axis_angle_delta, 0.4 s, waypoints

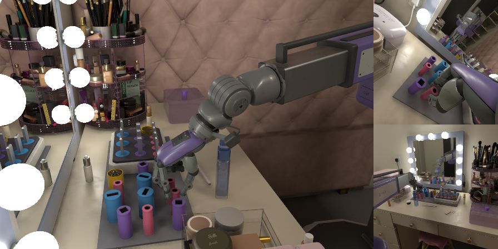R 764 220 67, 0 0 -100, 100 0 0, 15, tips 16 31 122, 23 63 123, 6 61 123, -9 31 78, -18 33 70. Camera 816 745 447, -13 -91 -40, -99 14 0

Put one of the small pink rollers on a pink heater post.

position: 0.1 -0.5 5.2; rotation: 0.70 -0.69 -0.20 0.1; gripper: 0.0; thumb: 0.0 1.4 -0.4; index: 0.0 -0.7 -0.2; middle: 0.0 -0.6 -0.3; ring: 0.0 -0.2 -0.7; little: 0.2 -0.2 -0.9
